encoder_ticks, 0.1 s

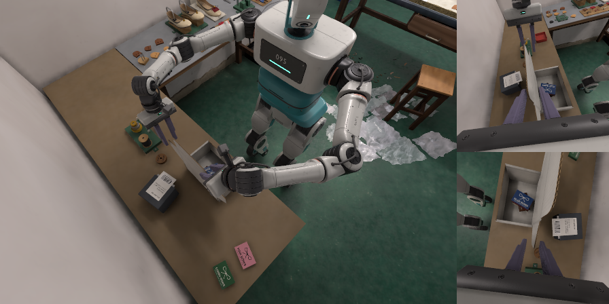R joints 83 26 -64 64 -100 97 -55, 605 -166 203, 8 19 -98, 100 0 8, 34. L joints 86 30 -65 62 -72 84 -60, 605 89 282, 6 -64 -76, -100 1 -9, 34. Torso joints 373. Base. Camera 738 379 990, -29 -37 -88, -72 69 -5
2992,2345,1320,2781,913,3157,1428,34,3031,2384,1305,2749,1230,3001,1366,34,373,0,0,2048

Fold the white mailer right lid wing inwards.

2975,2348,1315,2793,907,3140,1434,34,3011,2383,1299,2787,1221,2971,1389,34,373,0,0,2048
